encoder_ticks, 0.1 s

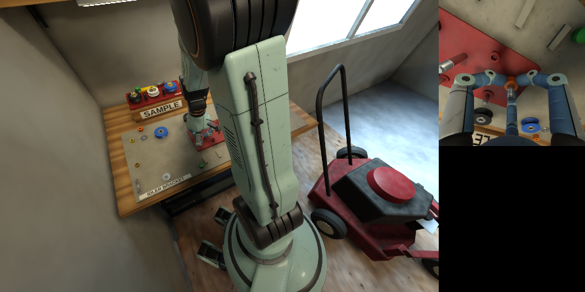R joints 37 8 125 10 39 -99, 276 -223 30, 0 0 -100, 59 81 0, 16, tips 0 -17 132, 14 7 132, -13 7 132. Torso joints 193. Base. Camera 10 144 574, 27 -54 -80, -90 -44 0
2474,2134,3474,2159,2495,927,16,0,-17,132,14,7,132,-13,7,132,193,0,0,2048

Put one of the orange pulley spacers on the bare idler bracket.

2472,2146,3480,2163,2475,923,1,0,-9,128,2,-1,123,-3,1,125,193,0,0,2048
